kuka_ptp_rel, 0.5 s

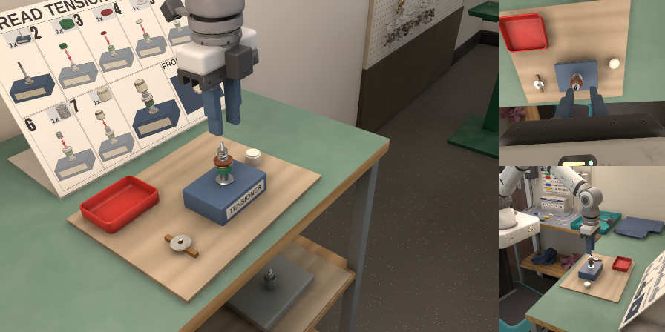R joints 1 45 76 0 60 -14, 706 -12 142, 0 0 -100, 22 -98 0, 28. Torso joints 490. Camera 235 309 457, 65 -50 -57, -63 -78 -4

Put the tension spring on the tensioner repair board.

PTP_REL {A1 -0.90, A2 -0.28, A3 2.00, A4 -0.01, A5 -1.74, A6 0.91}
